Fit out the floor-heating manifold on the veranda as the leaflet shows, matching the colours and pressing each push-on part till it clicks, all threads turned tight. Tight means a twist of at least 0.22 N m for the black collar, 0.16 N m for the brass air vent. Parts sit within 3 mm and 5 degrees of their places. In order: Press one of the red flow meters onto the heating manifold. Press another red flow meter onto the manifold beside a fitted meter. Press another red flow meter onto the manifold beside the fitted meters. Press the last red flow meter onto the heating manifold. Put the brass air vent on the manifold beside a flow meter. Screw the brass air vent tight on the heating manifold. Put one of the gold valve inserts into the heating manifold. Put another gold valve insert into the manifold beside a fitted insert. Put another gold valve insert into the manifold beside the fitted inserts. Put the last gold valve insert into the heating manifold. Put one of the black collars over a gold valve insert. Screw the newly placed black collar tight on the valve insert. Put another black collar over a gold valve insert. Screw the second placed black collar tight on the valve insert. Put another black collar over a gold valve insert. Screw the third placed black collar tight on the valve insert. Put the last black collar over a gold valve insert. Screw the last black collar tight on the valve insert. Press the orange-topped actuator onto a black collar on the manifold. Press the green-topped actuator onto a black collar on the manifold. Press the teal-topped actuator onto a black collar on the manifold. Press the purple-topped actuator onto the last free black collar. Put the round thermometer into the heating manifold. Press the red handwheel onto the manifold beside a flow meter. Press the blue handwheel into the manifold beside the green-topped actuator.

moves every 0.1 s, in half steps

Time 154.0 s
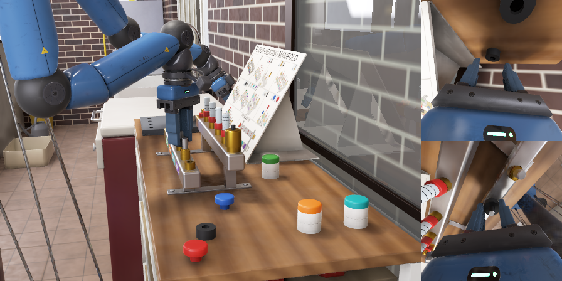C515 R481571521500600500432500426033e424532469 L524582661557582490517500599052e437512611

R500502497500610500500
R499502496500610500500
R499502496500610500500
R499502496500610500500
R499502496500610500500
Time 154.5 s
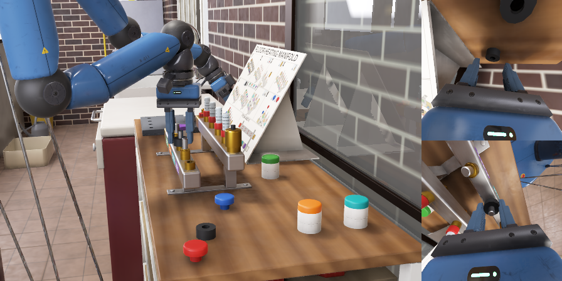C515 R481571521500600500402500520033e424532469 L524582661557582490517500599052e437512611

R498502494500610500500
R496502495500612500500
R496502495498612501500
R496502495498610501500
R495502496498610501500
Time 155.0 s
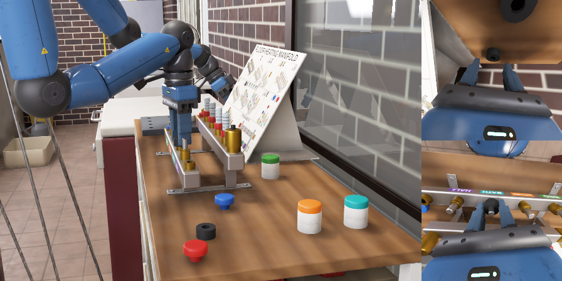C515 R481571521500600501457500590033e423532468 L524582661557582490517500599052e437512611

R495502496498610501500
R495502496498610501500
R495502496498606501500
R496502498500588503500
R494502499500566503500
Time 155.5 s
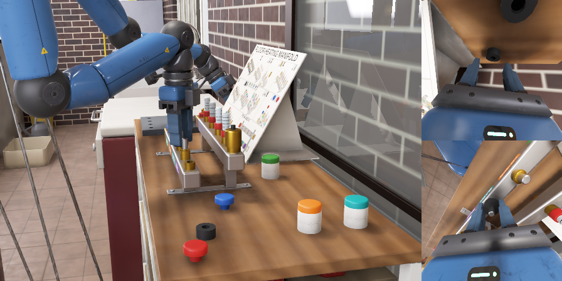C515 R481571520500600500554500584033e423532468 L524582661557582490517500599052e437512611

R494502499500548500500
R496502498500534500500
R498502497498518501500
R498502497498508501500
hold
hold
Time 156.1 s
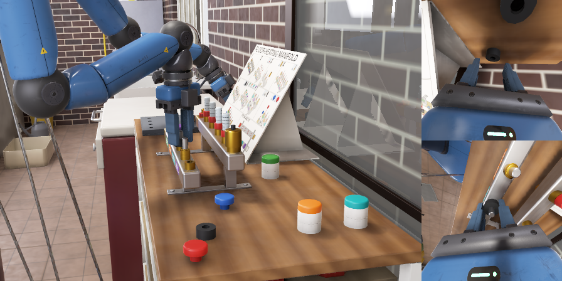C515 R481571521501600500569499572032e423532468 L524582661557582490517500599052e437512611

R499500498500500500500
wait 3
R499500498500500500516 L500510500
L500522500
L500524500
L499522498500500500460
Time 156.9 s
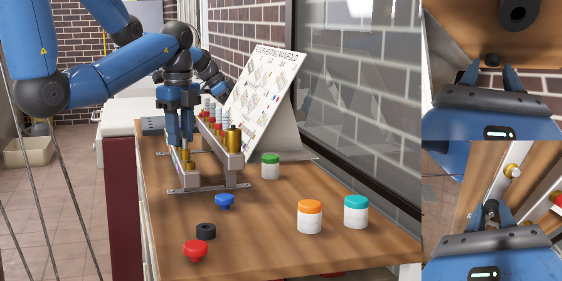C515 R481572520501600500569499572041e423532468 L524586661557582490517500599052e438511612

L497516500500500500460
L498510501500500500460
L500506500
hold
L500500500500500500462
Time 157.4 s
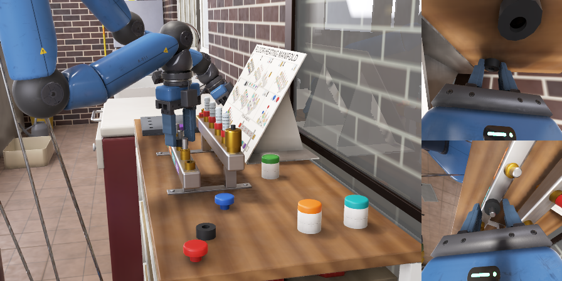C515 R481572520501600500569499572048e423532468 L524588661557582490517500599033e440509613

hold
hold
hold
R500486500497500500500 L496480498
R499474498496496498500 L488462494
R500476497494488492500 L469450489
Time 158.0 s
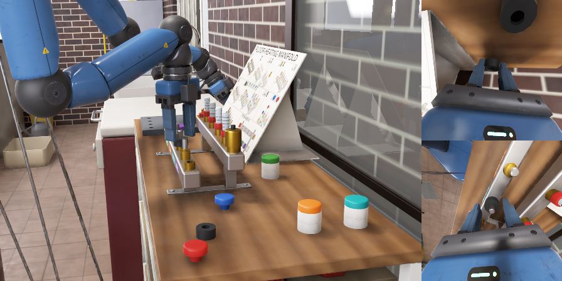C515 R481568520502600498568500574048e424532469 L522583660556582490517500599033e437512611

R502486496490480487500 L451444480500498500500
R505484494488474484500 L440442471500496500500
R511478489488470484500 L436442466
R516472478489470486500 L443448456498498501500
R517468467492470486504 L456458443500496503500
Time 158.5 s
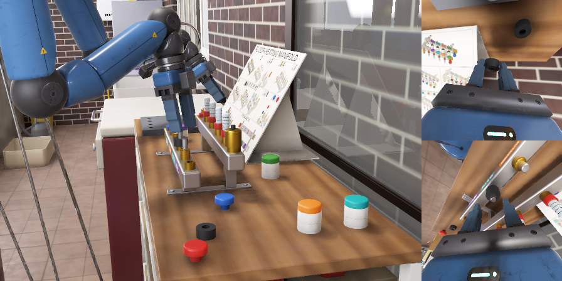C515 R483563517516598491549500587048e422532468 L507569653556582492514500599033e422525597

R511472446495470491500 L469464428500496500500
R502478425499472498500 L478468410500494500500
R497486408501476504500 L483472399500494500500
R494494401503478508500 L484476398499494498500
R496508400502478509500 L484480398499494498500
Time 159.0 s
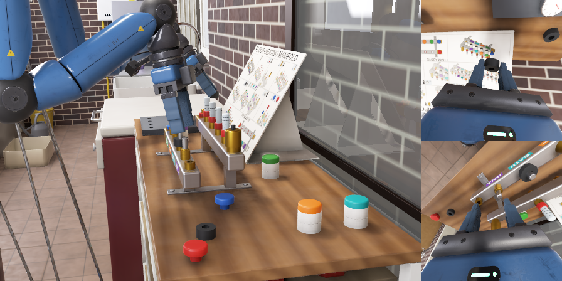C515 R484558494518598496523499597052e412532460 L500560626557582496507499600033e409531580

R502520405502480509500 L483484399499492498500
R507532408500480510500 L481486401499492498500
R512540407499480508500 L481488401498492501500
R517542408499480508500 L480490399498494501500
R519544407499482508500 L477492399500494500500
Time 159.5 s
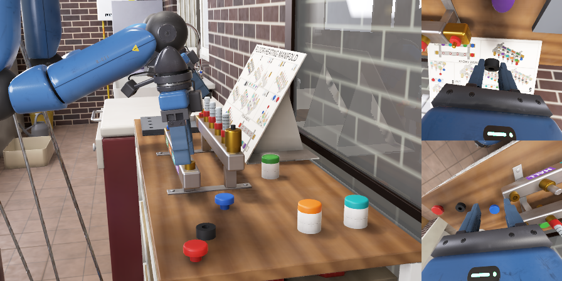C515 R487568468510600500504499600052e404532462 L494556598557582501500499600033e394533567

R522544407499482508500 L476494400499492498500
R524542408499480508500 L476494400499492498500
R527542411497480510500 L476496400500492500500
R527542414496482508500 L473498400498492501500
R523540429498486507500 L473498400497492500500
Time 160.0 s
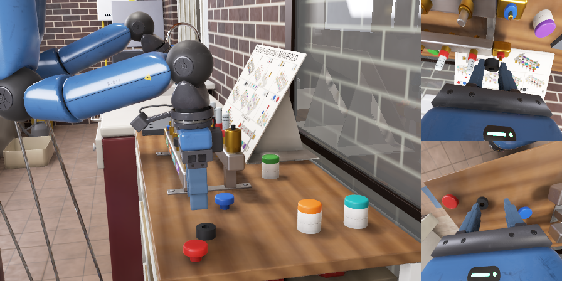C515 R493579444502600501486499599052e414533464 L487555571557582506491499600033e378531569

R518536445498490504500 L473500400499494498500
R511522469497494502500 L471502401500494500500
R504508489 L471502401498492501500
L473506410498492501500
R500500500500500500500 L478510423498494501500
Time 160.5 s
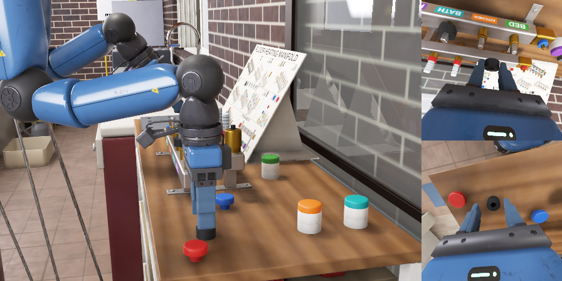C515 R495583438500600500483500598052e419533463 L479556545557582510484499599033e380530579

L485514445498496501500
L491518469
L497516487
L499512496
hold
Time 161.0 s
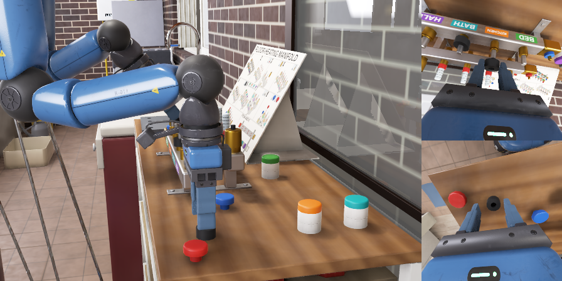C515 R495584438500600500483500598052e419533463 L478560539556582510482500598033e383531580

hold
hold
L500500500
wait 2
L498502501
L498504501
L500510500
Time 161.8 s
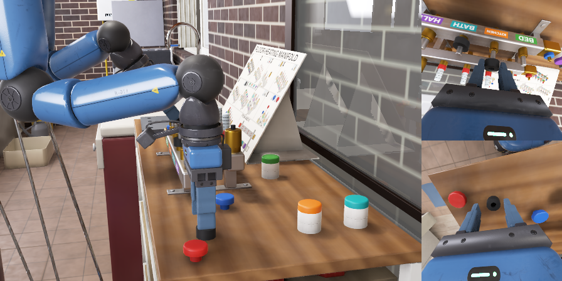C515 R495583438500600500483500598052e419533463 L478560539556582510483500598033e383531580

L500516500
L500520500
L500522500
L498524501
L498524501
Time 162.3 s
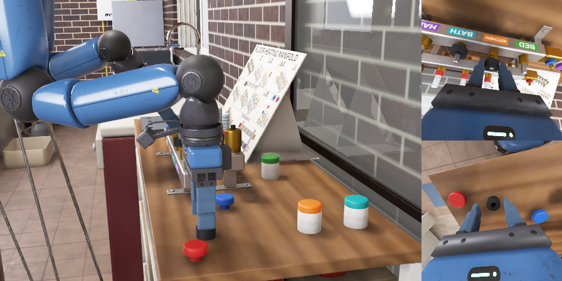C515 R495584438500600500483500598052e419533463 L478566539556582510483500598033e382531581

L500520500
L500514500
hold
hold
L500500500500500500511
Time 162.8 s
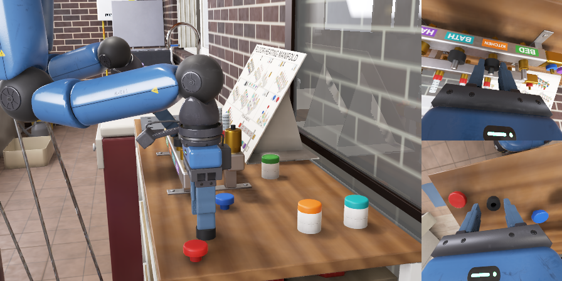C515 R495583438500600500483500598052e419533463 L478569539557582510483500598033e381530581

hold
L501504502497498512500
R500498500 L503506500495498526500
L502504499495500532500
L502504499495502532500
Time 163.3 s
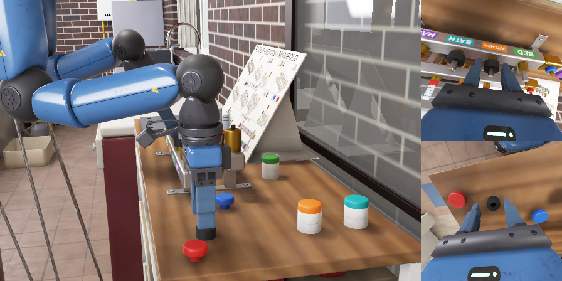C515 R495583438500600500483500598052e419533462 L478570539540591507482500598044e386532576

L500504500495500532500
L500502500495500532500
L500502500495500532500
L500500500495500532500
L500500500495500532500
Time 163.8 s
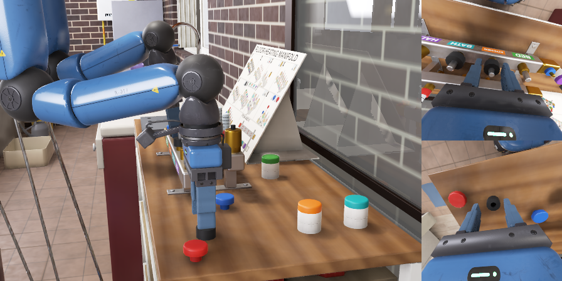C515 R495583438500600500483500598052e419533462 L478571539511599502483500598044e399533568

L500500500495500529460
L500500500496498518460
L498500501499498506460
hold
L497498500500500500460
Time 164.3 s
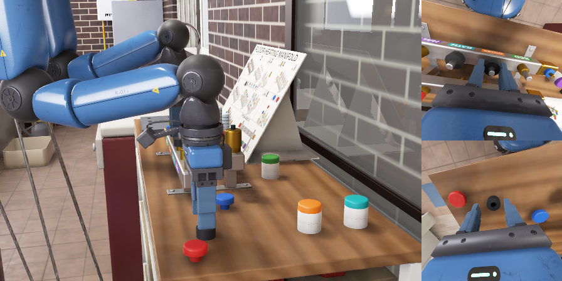C515 R495583438500600500483500598052e419533462 L478571539500600500482500598033e405532566

hold
hold
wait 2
L499498498500542500500
L499498498500584500500
L500498500500600500500
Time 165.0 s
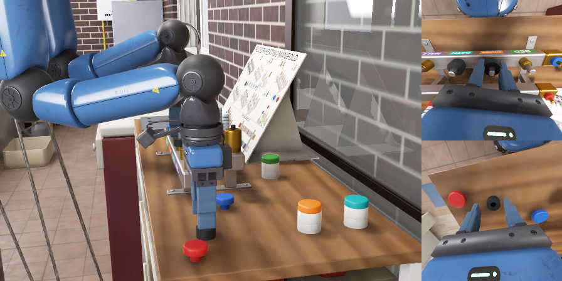C515 R495583438500600500483500598052e419533462 L478571539500600500503500600033e406532566

L498498501500600500500
L498498501500600500500
L498498501500602500500
L498498501500602500500
L500498500500600500500
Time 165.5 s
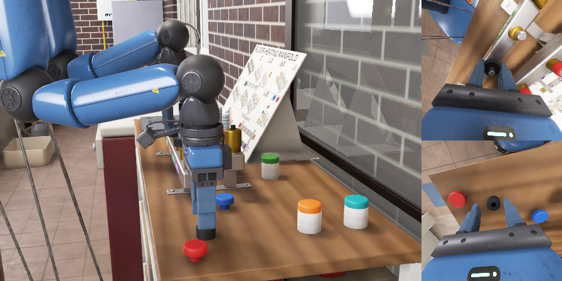C515 R495583438500600500483500598052e419533462 L478571539500600501588500547033e405532566

L500498500500600500500
L500498500500602500500
L500498500500602500500
L500498500500600500500
L500498500500600500500
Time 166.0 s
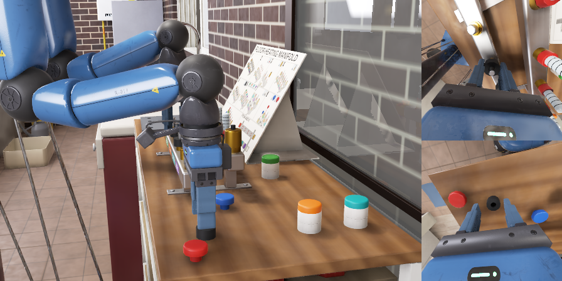C515 R495583438500600500483500598052e419533462 L478571539500600500589500455033e405532566

L500498500500600500500
L500498500500602500500
L500498500500602500500
L500498500500600500500
L500498500500594500511
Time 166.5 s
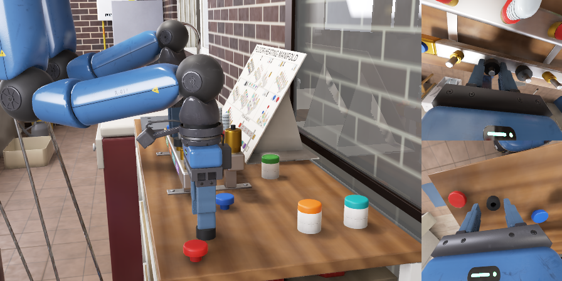C515 R495583438500600500483500598052e419533462 L478571539500600500524500403033e405532566

L500498500500562500500
L500498500500518500500
L500498500500460500500
L502498499500414500500
L500498500500394500500
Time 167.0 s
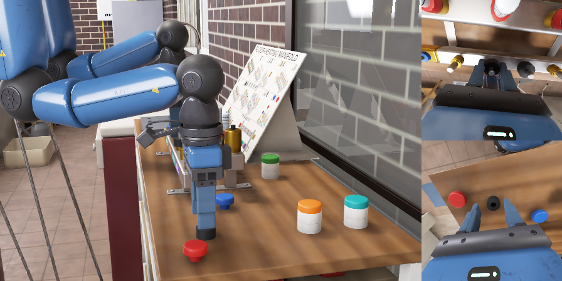C515 R495583438500600500483500598052e419533462 L478571539500600500510500400033e405532566

L500498500500390500500
L500500500500390500500
L500500500500390500500
L500500500498390501500
L500500500498390501500
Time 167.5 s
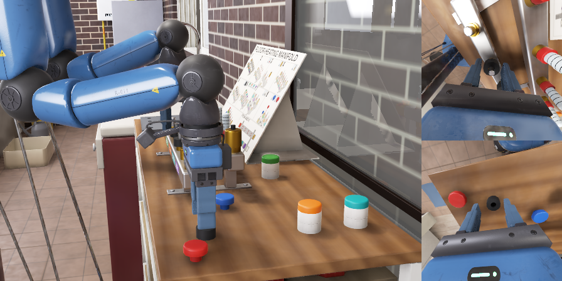C515 R495583438500600500483500598052e419533462 L478571539500600500595500468044e405532566

L498500501500390500500
L498500501501390502500
L500500500500390500500
L500500500500390500500
L500500500500390500500
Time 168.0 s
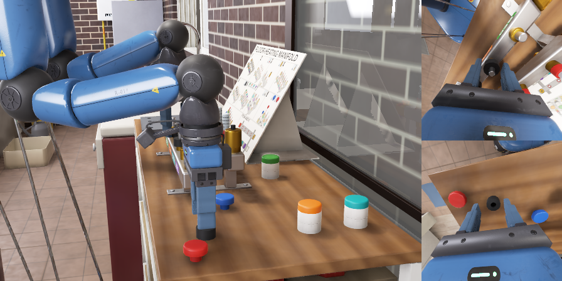C515 R495583438500600500483500598052e419533462 L478571539500600500576500565044e405532566

L500498500500388500500
L500498500500388500500
L500500500500390500500
L500500500498392501500
L500500500498390501500
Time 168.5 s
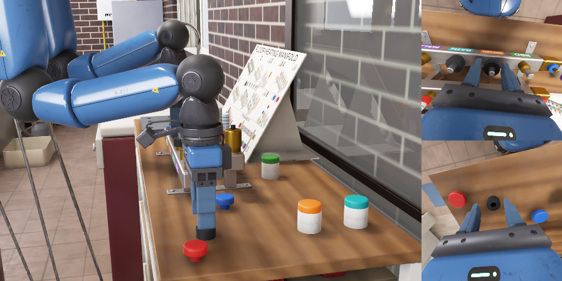C515 R495583438500600500483500598052e419533462 L478571539500600500481500598044e405532566

L500500500500390500500
L500500500500390500500
L499498498500390500500
L497498500500390500500
L500500500500390500500
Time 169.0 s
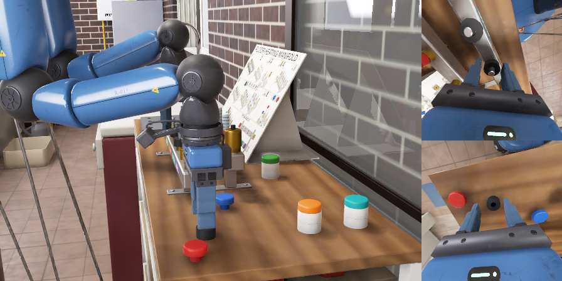C515 R495583438500600500483500598052e419533462 L478571539500600500406500533044e405532566

L500500500500390500500
L500500500500390500500
L500500500500390500500
L500500500500390500500
L500498500500396500460
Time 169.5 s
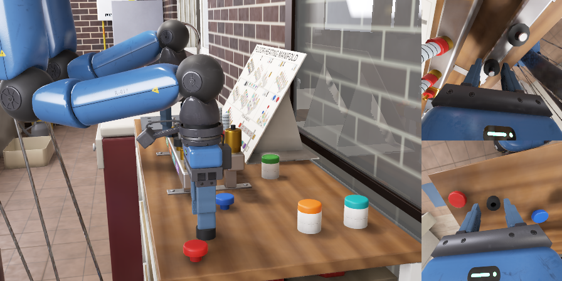C515 R495583438500600500483500598052e419533462 L478571539500600500424500435044e405532566

L500498500500434500460
L500500500500476500460
hold
L498500501500500500466
hold
hold
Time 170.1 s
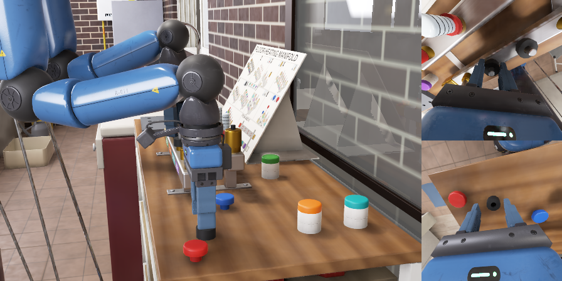C515 R495583438500600500483500598052e419533462 L478571539500600500446500416033e405532566

hold
hold
L500500500500546500500
L500500500500592500500
L498500501500608500500
L498500501500610500500
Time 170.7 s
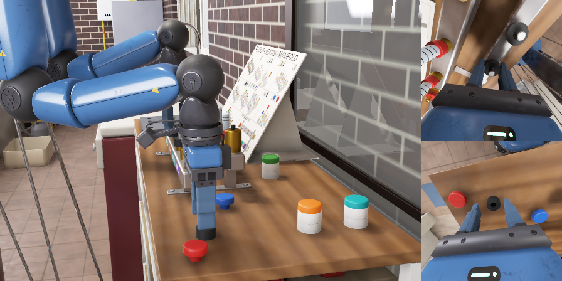C515 R495583438500600500483500598052e419533462 L478571539500600500410500456033e405532566

L498500501500610500500
L500500500500610500500
L500500500500610500500
L500500500500610500500
L500500500500610500500
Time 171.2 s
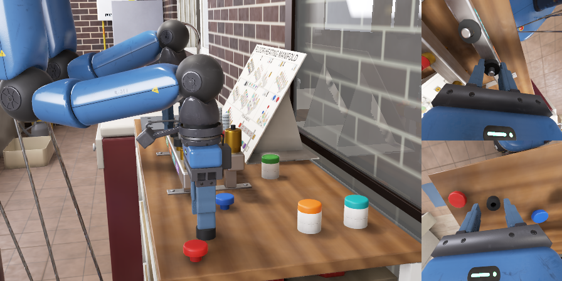C515 R495583438500600500483500598052e419533462 L478571539500600500417500555033e405532566

L500500500500610500500
L500500500500610500500
L500500500500610500500
L500500500500610500500
L500500500500610500500
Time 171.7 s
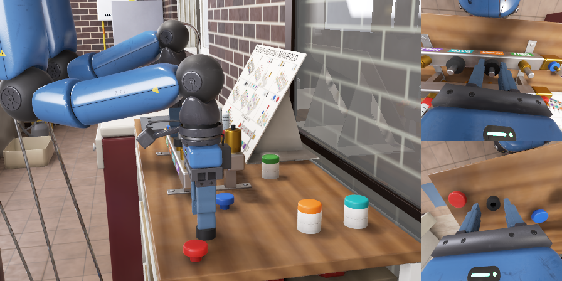C515 R495583438500600500483500598052e419533462 L478571539500600500505500600033e405532566

L500500500500610500500
L500500500500610500500
L502500499500610500500
L502500499500610500500
L502500499500610500500
